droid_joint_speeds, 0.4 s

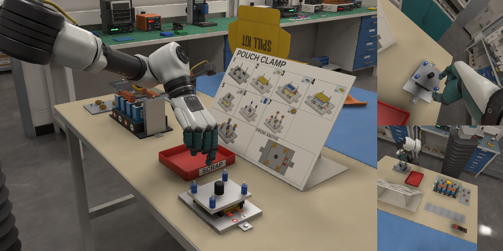R joints -24 79 88 45 -84 122, 258 -704 117, -3 0 -100, -42 -91 1, 24, tips 15 19 124, 15 74 126, 6 44 74, -10 40 66, -22 39 59. Torso joints 416. Base. Camera -400 -1069 514, 79 47 -40, 51 -86 -1

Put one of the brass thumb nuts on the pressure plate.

[0.80, -0.85, 0.35, -1.03, -0.46, -1.15, 0.75, 0.000, 0.000, 0.000, 0.000, 0.000, 0.000, 0.000, 0.000, 0.000, 0.000, 0.000, 0.000, 0.000, 0.000, 0.000, 0.000, 0.000, 0.000, 0.000]
